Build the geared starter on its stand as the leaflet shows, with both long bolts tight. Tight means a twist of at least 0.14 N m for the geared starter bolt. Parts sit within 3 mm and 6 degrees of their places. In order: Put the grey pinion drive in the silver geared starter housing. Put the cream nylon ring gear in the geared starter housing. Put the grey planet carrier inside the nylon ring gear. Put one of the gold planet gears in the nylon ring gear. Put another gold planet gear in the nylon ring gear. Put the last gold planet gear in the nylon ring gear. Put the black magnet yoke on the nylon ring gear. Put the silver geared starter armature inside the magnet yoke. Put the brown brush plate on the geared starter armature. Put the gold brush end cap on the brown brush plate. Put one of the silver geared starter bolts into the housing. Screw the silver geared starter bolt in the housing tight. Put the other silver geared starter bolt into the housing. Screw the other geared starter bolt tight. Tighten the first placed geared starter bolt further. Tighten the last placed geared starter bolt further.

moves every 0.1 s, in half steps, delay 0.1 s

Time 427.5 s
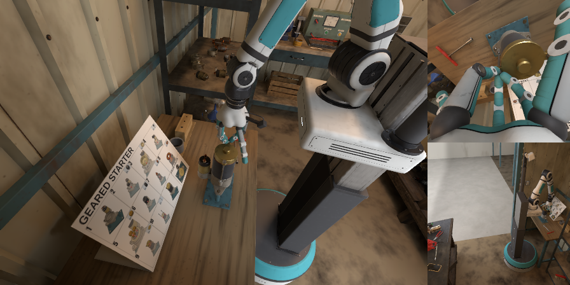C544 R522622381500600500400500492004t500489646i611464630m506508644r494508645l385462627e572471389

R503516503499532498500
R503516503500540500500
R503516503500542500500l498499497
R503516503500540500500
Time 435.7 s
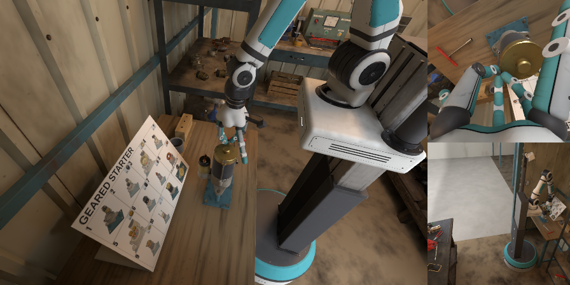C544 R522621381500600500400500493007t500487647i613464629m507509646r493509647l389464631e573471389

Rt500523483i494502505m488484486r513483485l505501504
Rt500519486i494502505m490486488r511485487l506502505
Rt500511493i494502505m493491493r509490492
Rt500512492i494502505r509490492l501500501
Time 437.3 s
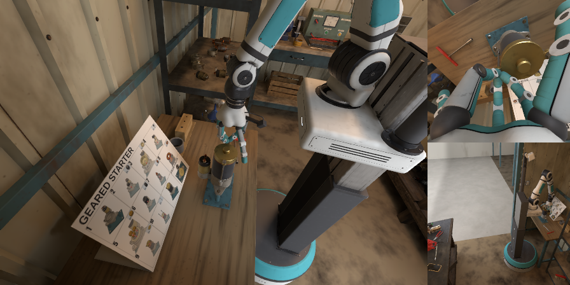C544 R522621381500600500400500492000t500494642i610464630m506505643r494504644l389464630e573470389

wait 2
R503514501
R503522501500504500500
R503524501500516500500
R503524501500532500500t500511492m493492494r508491493
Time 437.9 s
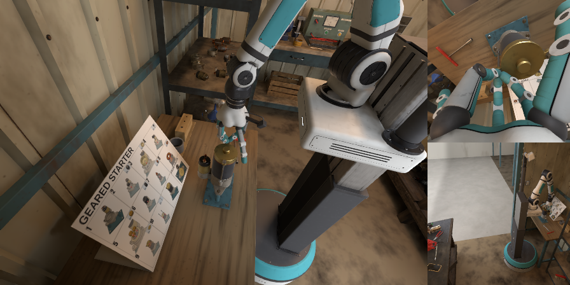C544 R522621381499600500400499497000t500494642i610464630m506505643r494505643l390464631e572471389

R503524501499540498500
R503524501499542498500
R503524501500542500500
R502522499500540500500
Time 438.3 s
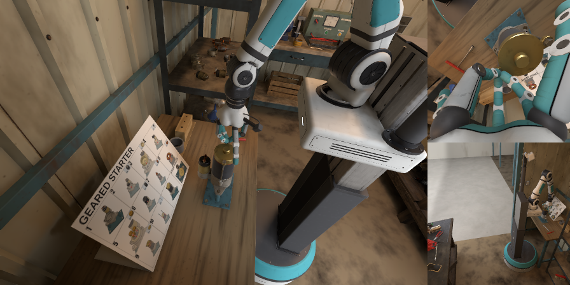C544 R522621381500600500402500522000t500494642i610464630m507505643r495505643l390464631e572471389

R502522499500540500500
R500524500499542498500
R500524500499542498500
R500524500500542500500
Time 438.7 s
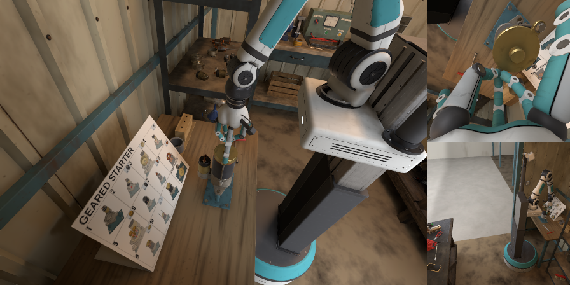C544 R522621381500600500413500549000t500494642i610464630m508504643r496505643l390464631e572471389

R500524500500542500500
R500524500500542500500
R500524500500542500500
R499524498500542500500
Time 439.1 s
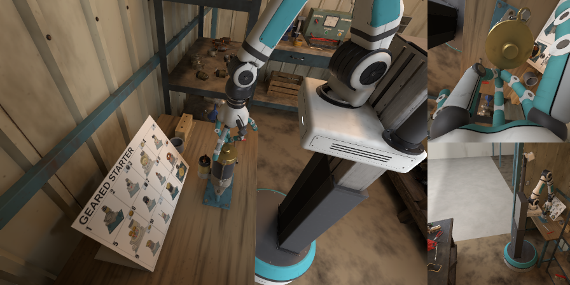C544 R522621381499600500431500572000t500494642i610464630m509503643r497506643l390464631e573471389

R497524499501542497500
R498524501501542497500
R498524501500540500500t500509494
R498522501500540500500m490494494r504492495
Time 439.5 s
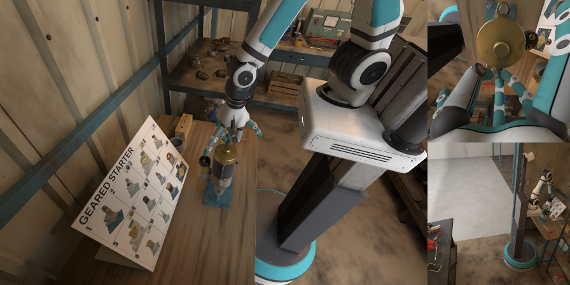C544 R522621381500600500455500589000t500494641i610464630m509503643r497507643l390464631e572471389

R498522501500542500500r503493496
R498522501500542500500m491495495
R498522501500542500500
R499522503500542500500
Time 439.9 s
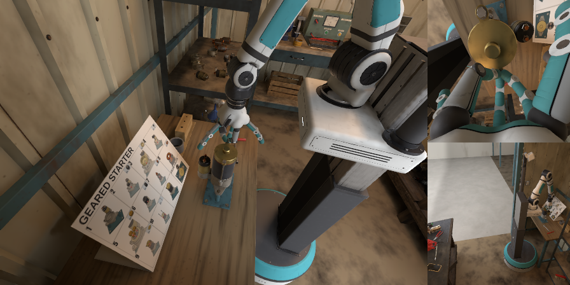C544 R522621380500600500482500598000t500495641i610464630m510503643r498508643l390464631e572471389

R499522503500542500500
R497522503500540500500
R497522503499540498500
R498522505499542498500
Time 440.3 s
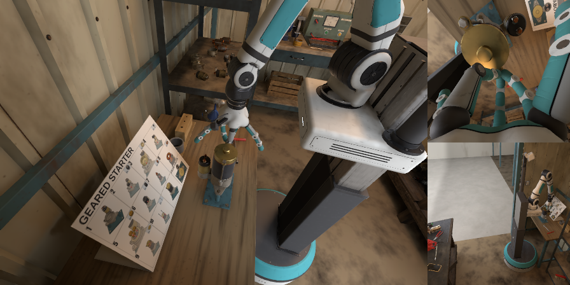C544 R522621380500600501511499599001t500495640i610464630m511502643r499509643l390464631e572471389

R498522505500542500500
R498522505500542500500
R498520505500542500500
R499520507499542498500
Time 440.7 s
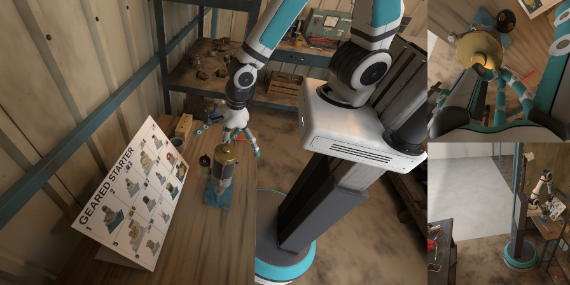C544 R522622380500600500544500590001t500496640i610464630m511501643r500511644l390464631e572471389

R500520506499540498500
R500520506500540500500
R502520506500542500500
R502520506500542500500
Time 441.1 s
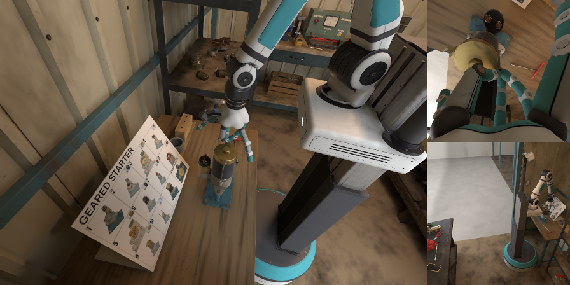C544 R522622380500600500565500576001t500496639i610464630m510501642r500511644l390464631e572471389

R502520506500542500500
R502520506499542498500
R502520506499540498500
R502520506500538500500
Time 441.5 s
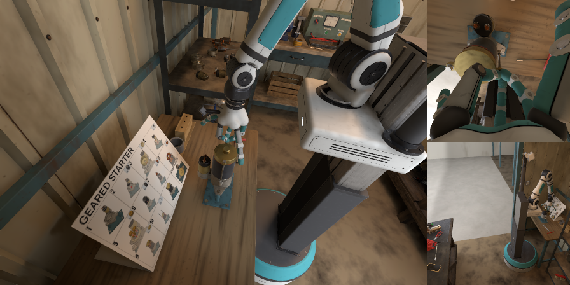C544 R522622380500600500584500554001t500496639i610464630m510500642r502512643l390464631e572471389

R504520505500526500500
hold
hold
R505500507t500505497i501500499m494497497r499491497l498500499
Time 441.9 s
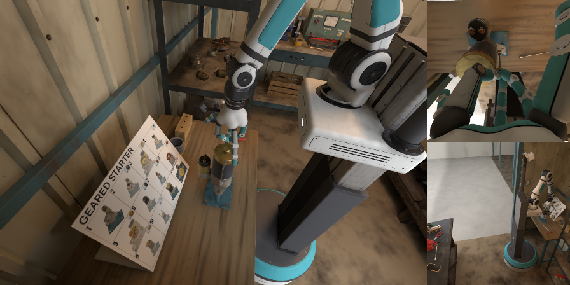C544 R522622380500600500591500542002t500496639i610464630m510500642r502512643l390464631e572471389

R505484507t500502499m497499499r499497499l499500500
R504482505t500500499i501500500m501500500r501501500l501500500
Rt500495501m502505501r498504501l501500501
Rt500488504i501499500m503510502r492505502l499500500
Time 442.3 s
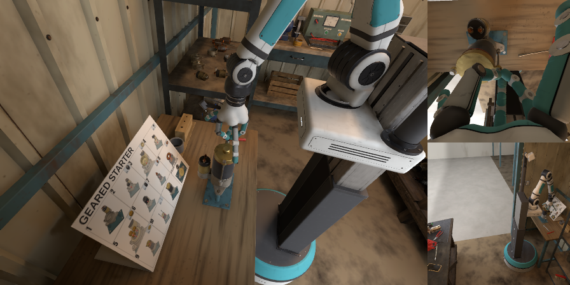C544 R522619381500600500591500541003t500495640i611464630m512501643r501512643l390464631e575470389

Rt500488505i501499499m504510502r490504502l498499499
Rt500491505m500510503r491503502
Ri501500499l499500499
Rt500497502r497501501
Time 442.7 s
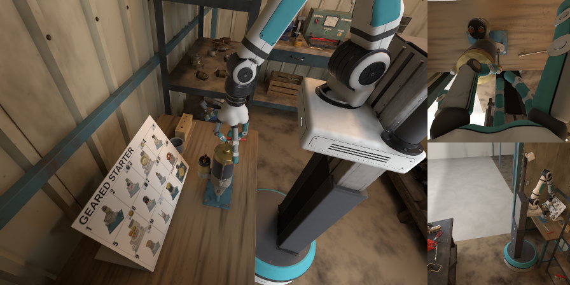C544 R522619381500600500591500541020t500482645i612463629m513513646r491516646l388463630e575470389

hold
Rm499501500
Rr499500500
hold
Rm500501500
R503498501500494500500
R503498501500462500500
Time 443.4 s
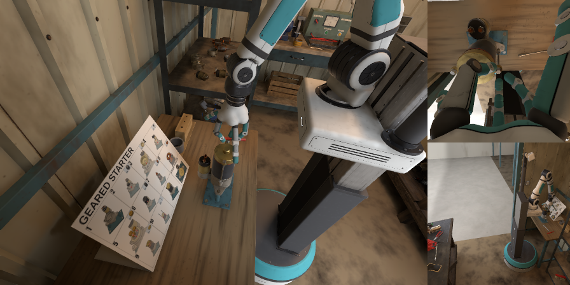C544 R522619381500600500591500541023t500480647i612464629m511516646r489516646l387464629e575470389

R503498501500426500500
R503500501500410500500
R501500502500408500500
R501500502500406500500
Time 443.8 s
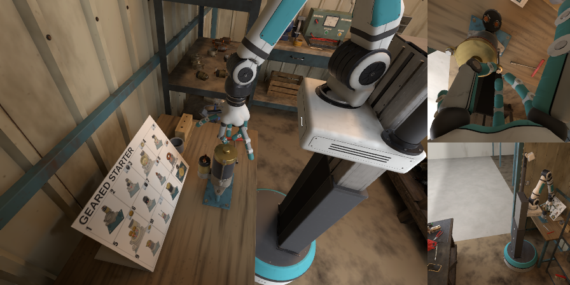C544 R522619381500600500557500582023t500480647i612464629m512516647r489516646l387464629e575470389

R503498501500406500500
R503498501500408500500
R503498501500408500500
R503500501500408500500
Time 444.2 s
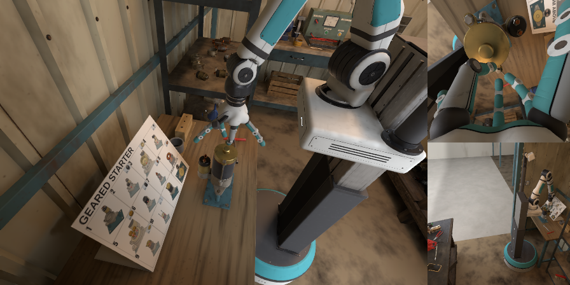C544 R522619381500600501491499600023t500480647i612464629m512516647r489516646l387464629e575470389

R503502501500414500500
R502510504500446500500
R502516504498480501500
R503512501
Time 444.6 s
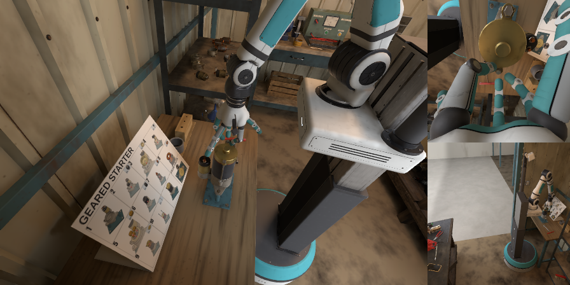C544 R522621381500600501444499583023t500480647i612464629m512516647r489516646l387464629e574470389

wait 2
Rt500498501
Rt500500501m499499500r500499500
Rt500503501m497496500r502496500
hold
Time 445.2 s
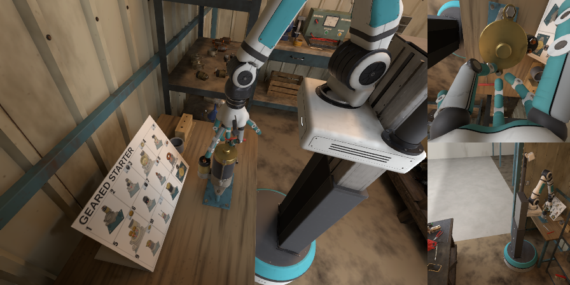C544 R522621380500600500443500582022t500482646i612464629m511516647r489516646l387464629e573470389

R502504504t500504500m497496500r503496500
Rt500504500m497496500r503496500
Rt500504500m497496500r503496500
Rt500500501m499499500r501499500
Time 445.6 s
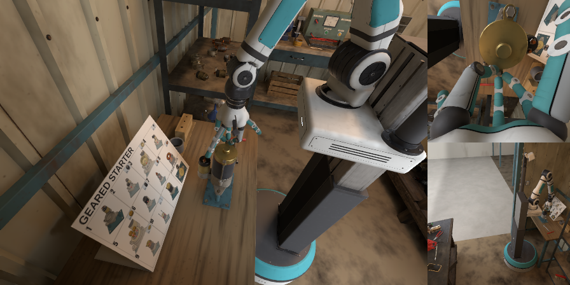C544 R522621380500600500443500582010t500488646i612464629m508511647r492511647l387464629e573471389

Rt500504498i499500501m497496497r503496497l501500501
Ri499500502l502500502
Rt500504498i498501502m497495498
Ri496501503m497497498l503501503
Ri495502504l504501503
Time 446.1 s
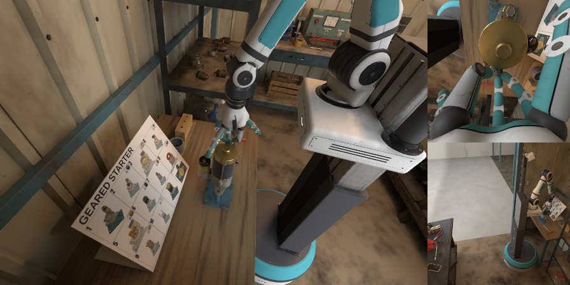C544 R522621381500600500443500582006t500489645i609465632m507508646r493509646l390464631e573471389

Ri497501503l504501503
hold
hold
Ri504499495l495499496
Ri505498495
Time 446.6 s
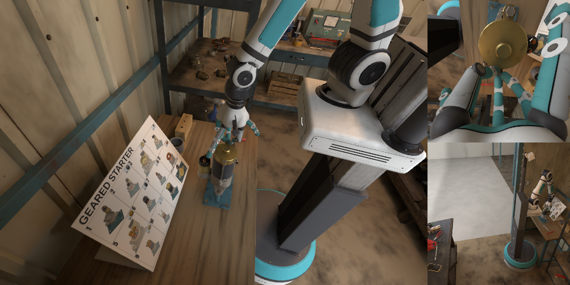C544 R522621381500600500443500582006t500489645i607465634m507508646r493509646l393465634e573471389

Ri504499496l496499496
hold
hold
hold
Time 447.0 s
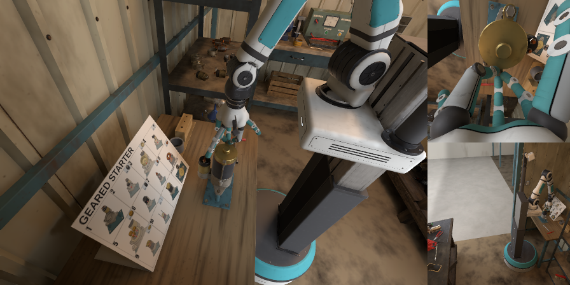C544 R522621381500600500443500582006t500489645i611464630m507508646r493509646l389464630e573471389

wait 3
R501512502
R501520502502504499500
R502520504502518499500
R502520504500532500500
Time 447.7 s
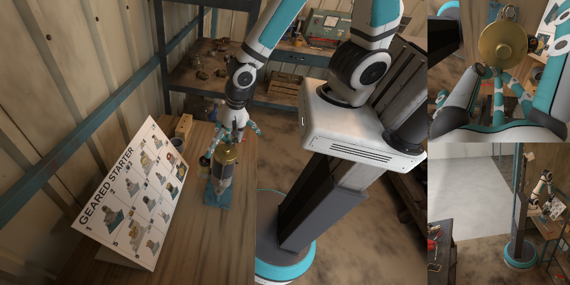C544 R522622380500600500445500584006t500491644i612464630m507509646r493510646l388464629e572471389

R502518504500538500500
R502518504502540499500
R502518504502540499500
R500518504500540500500
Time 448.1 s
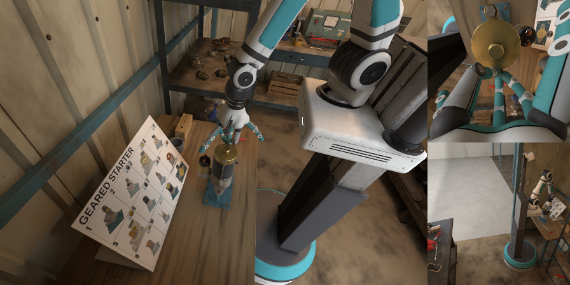C544 R522622380499600500470500595006t500491644i612464630m508508646r493511646l388464629e572471389

R500518504500542500500
R500518504501542497500
R500518504501540497500
R500518504500540500500
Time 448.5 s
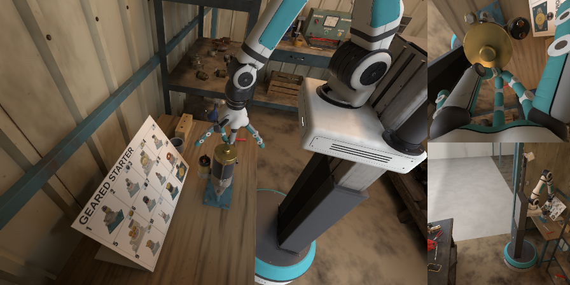C544 R522622380500600500498500600006t500492643i612464630m510508646r493511646l388464629e572471389

R500518506500542500500
R500516506501542497500
R500516506501540497500
R502516506500540500500
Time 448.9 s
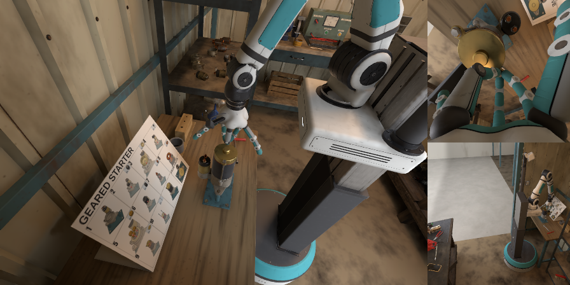C544 R522622380500600500527500596006t500493643i612464630m511507646r494512646l388464629e572471389

R504516505500542500500
R504516505501542497500
R504516505501540497500
R506516504500540500500
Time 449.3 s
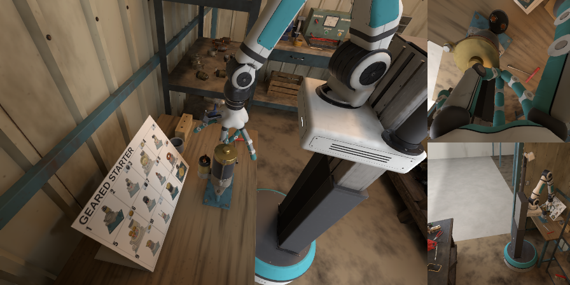C544 R521622380500600500554500584005t500493643i612464630m510506645r494513646l388464629e571471389

R506516504500540500500
R506516504499542498500
R506516504501542497500
R506516504501540497500
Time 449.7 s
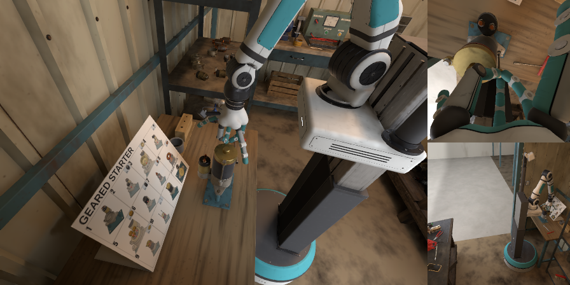C544 R521622380500600500578500563005t500494642i612464630m510506645r495514646l388464629e571471389

R508516503499540498500
R508516503499538498500
R508516503501526497500
hold
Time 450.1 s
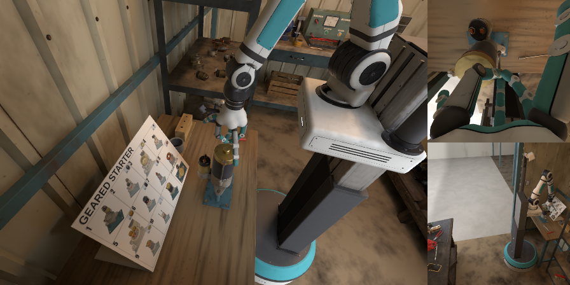C544 R521622380500600500590500543006t500494642i612464630m511505646r495514647l388464629e571471389

hold
hold
R509502505t500499501m496500499r500496499
R509490505t500501500m500499500r501500500
R508490503500502500500t500501499m501500500r501501500
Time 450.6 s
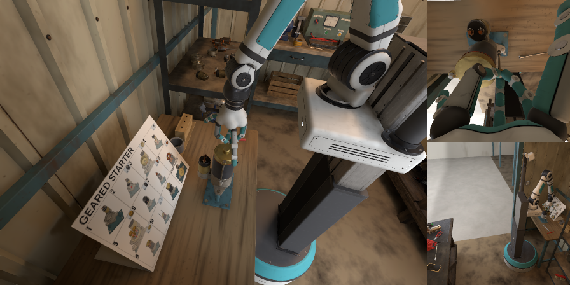C544 R521622380500600500591500542007t500492643i612464630m511506646r494513647l388464629e572471389

R505494502t500501498m502501500r500502500
Rt500499499r499502500
Rt500496501m502504500r498502500
Rt500493503i501500500m501506501r497501500
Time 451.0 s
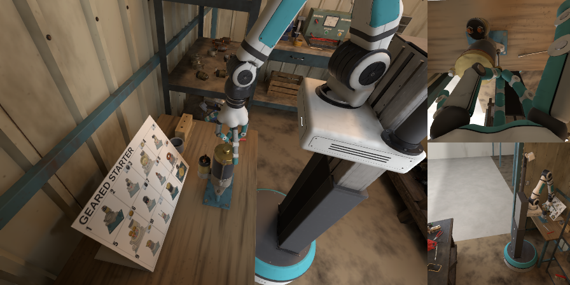C544 R522621381500600500591500541008t500492642i612464630m512506646r494515647l388464629e573470389

Rt500492503i501499500m499507501r496500500
Rt500494503l499500500
Rt500496502m499503500
R503500501500494500500m499502500l500500501
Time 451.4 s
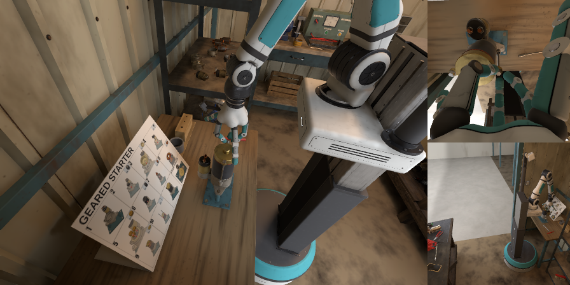C544 R522621381500600500591500541017t500485645i613463629m511513646r491515647l388464629e573470389

R503500501500460500500
R503498501500426500500t500499500i501500499r499499500
R503498501500410500500
R501500502500408500500
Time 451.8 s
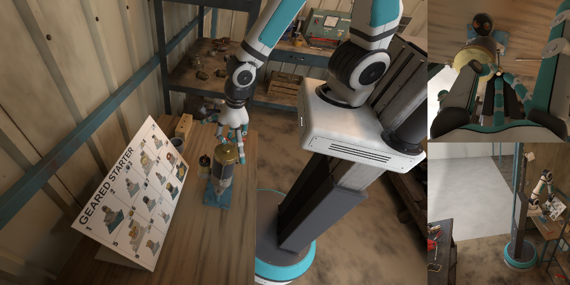C544 R522621381500600501576499565019t500483646i612463630m510514646r490515647l387463629e573470389

R501500502500408500500
R503498501500408500500l500500499
R503498503498406501500
R503498503498406501500l499500499
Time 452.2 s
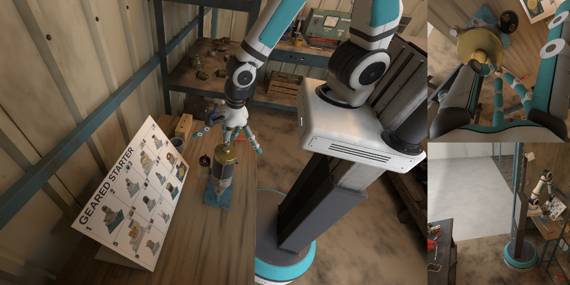C544 R522621381500600501517499599019t500482646i611464631m510514646r489514647l388464630e573470389

R503500501500408500500l498499498
R503500501500414500500
R501498502500446500500l496499496
R501498502
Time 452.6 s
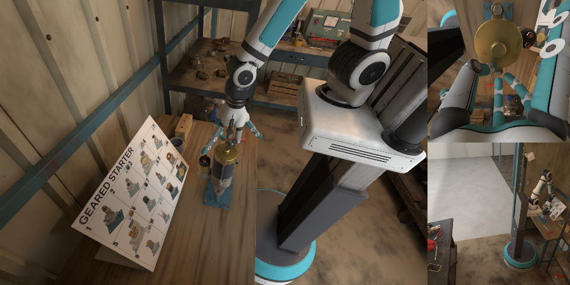C544 R522621381500600500451500587019t500482646i611464631m510514646r489514647l390464632e573470389

R503498501500498500500
hold
R503496501
R503480501500500500500
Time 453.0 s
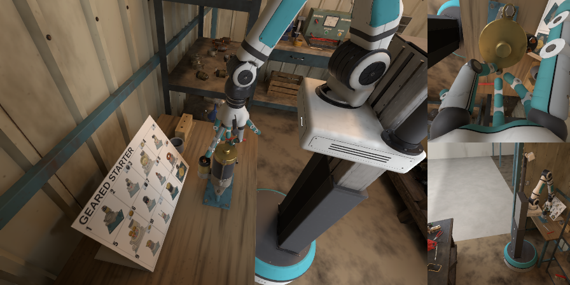C544 R522621381500600500444500583019t500482646i611464631m510514646r489514647l389464631e574470389

R500462494500496500500
R495458461500488500500
R490468427500480500500
R485488405500474500500
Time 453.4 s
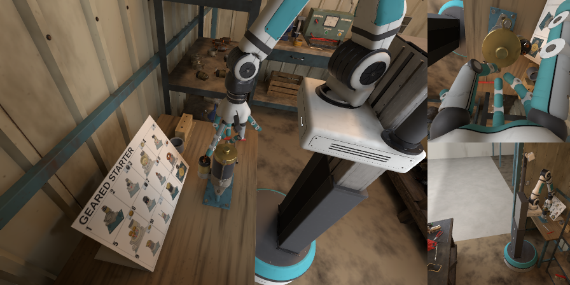C544 R521613372500600501437499578019t500482646i611464631m510514646r489514647l389464631e579468387

R484508403500474500500
R489526431498482501500
R495534467497488499500
R501534493
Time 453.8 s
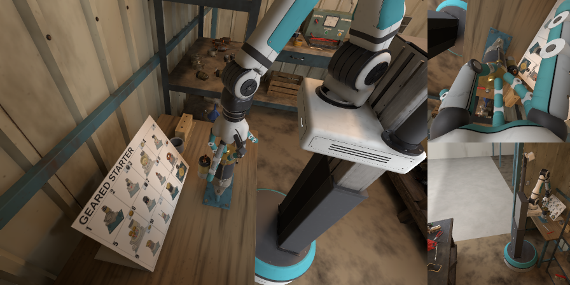C544 R518617357500600501427499568019t500482646i611464631m510514646r489514647l389464631e574471381

R503530501
R503518501
hold
Rr500502501
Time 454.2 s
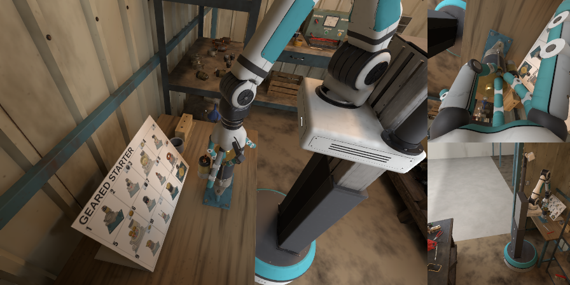C544 R518621357500600500426500567019t500482646i611464631m510514646r490513646l389464631e569473379

hold
Rt500501500m499499500r500501501l498499498
Rt500504500m497496500r502498501
hold
Rt500504500m497496500r502498501
Rt500504500m497496500r502498501
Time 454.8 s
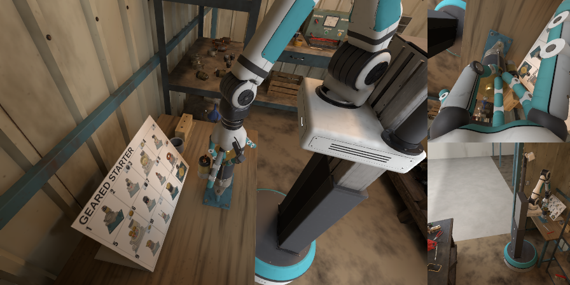C544 R518621357500600500426500567012t500486646i611464631m508511647r491511646l389464631e569474378

Rt500504500m498497500r502498501
Rt500504498m497496498r501498499
Rt500514491i499500501m492489491r507491493l501500501
Rt500522484i496501504m487483485r511485487l504501504
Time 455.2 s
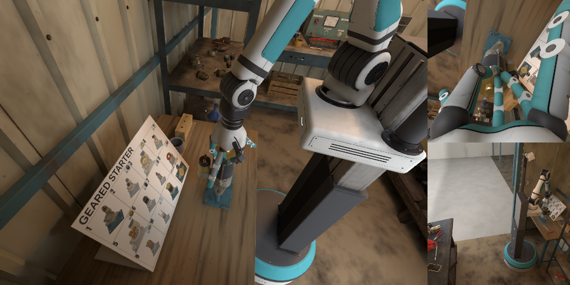C544 R518621357500600500426500567005t500489646i611464631m506509646r493509645l389464631e569474378

Rt500520485i493502506m488484486l507502506
Rt500514490i493502506m490486489r509490492l507502506
Rm492490492r508491493
Rm492489492
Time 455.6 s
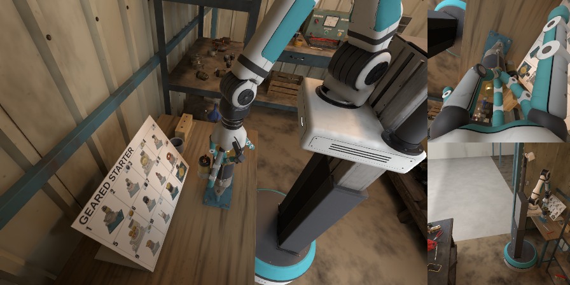C544 R518621357500600500426500567000t500494642i605466636m505506644r494506643l395466636e570473379

Rt500510493m493491493r507493494
Rm492491492r508492493
Rt500511493i506498495m491490492l494498495
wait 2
Rt500511492i505498495l495498495
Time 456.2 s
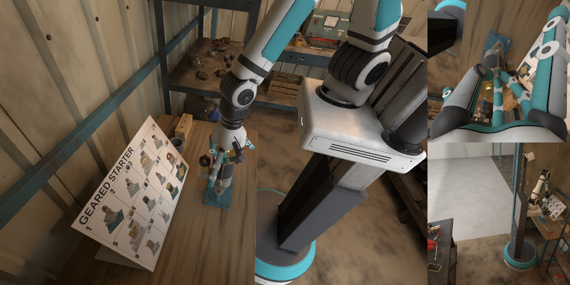C544 R518621357500600500426500567000t500495642i607465635m505505644r494506643l393465635e570473379

Ri505498495l495498495
Ri505499495l495498495
Ri505499495l495499495
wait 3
R503514503
R503522503500504500500
R503524503500516500500i505498495l495498495
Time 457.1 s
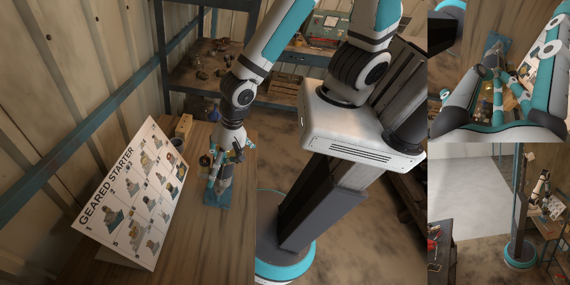C544 R518621357500600500426500567000t500494642i610464632m505505644r494506643l390464632e569473379

R503524503500530500500m493492494
R502524504500538500500i505498495l495498495
R502524504501540497500t500509494i505498495l495498495
R502524504501540497500i505499495l495499495
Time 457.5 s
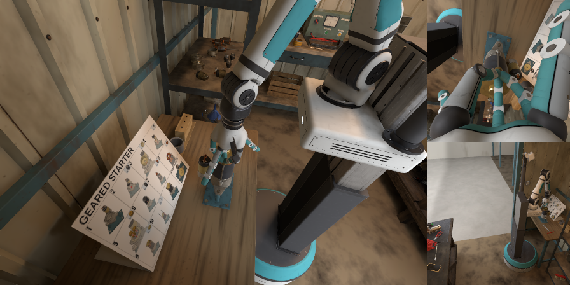C544 R518621357499600500439499579000t500494642i612463630m506505644r495507643l387463629e569473378

R502524504500540500500i504499495
R502524504500540500500
R502522504499540498500
R502522504499540498500
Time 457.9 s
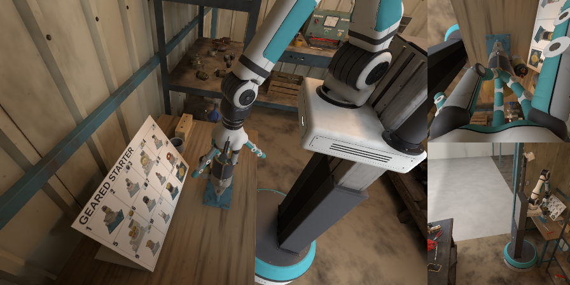C544 R518621357499600500464500593000t500494642i615463627m507504644r495507643l382462624e569474378

R502522504502540499500
R503522503502540499500
R503522503499540498500
R502522504499540498500
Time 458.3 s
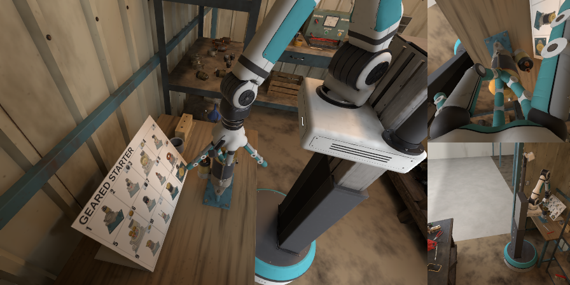C544 R518621356499600500493499600000t500495641i614463628m507504644r496509643l382462624e569474378

R502522504500540500500
R503522503500540500500
R503522503500540500500i505498494l501500500
R502522504501540497500
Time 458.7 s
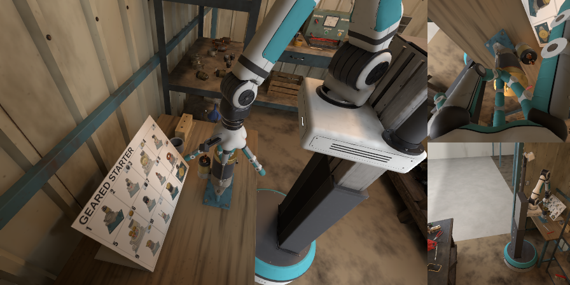C544 R518621356499600500522500598000t500495641i614463628m508504644r497510643l382462624e569474378

R502522504501540497500l502500502
R502522504500540500500r503490495l503501503
R502522506500540500500
R502522506499540498500l502501502
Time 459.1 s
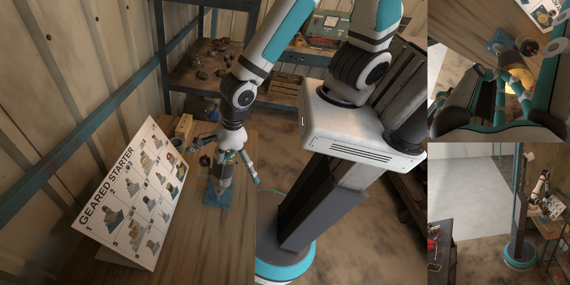C544 R518621356500600500549500587001t500496640i615462627m509503644r499511643l385463627e569474378

R502522506499540498500
R504522505499540498500
R504522505500538500500
R504522505502524499500
